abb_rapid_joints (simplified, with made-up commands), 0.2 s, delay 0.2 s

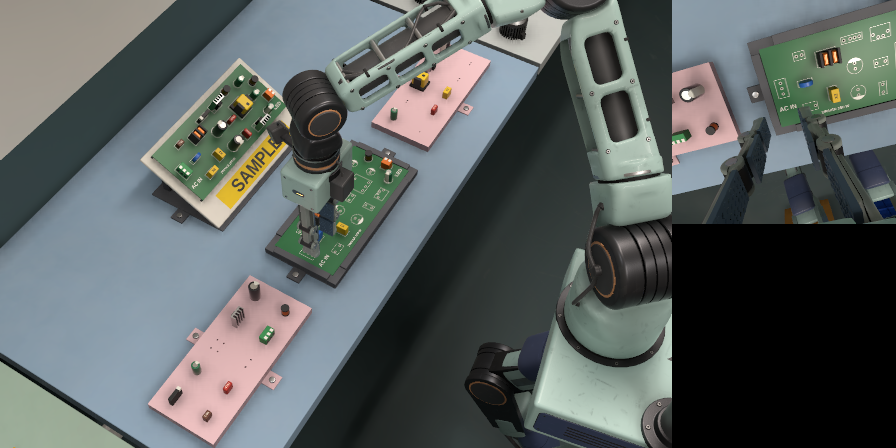R joints -124 -49 -101 112 -53 68 54, 468 1 94, -1 0 -100, -18 -98 0, 35. Torso joints 330. Base. Camera 172 693 1158, 21 -55 -81, -93 -36 0
MoveAbsJ [-124.1,-48.8,-101.1,111.7,-52.8,68.1,54.2], v10, fine, tool0;
g_MoveTo 35.0;
Set_torso [330.4];
Set_base [0.0,0.0,0.0];

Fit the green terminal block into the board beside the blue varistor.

MoveAbsJ [-142.6,-50.0,-105.0,105.7,-52.8,68.6,65.7], v400, fine, tool0;
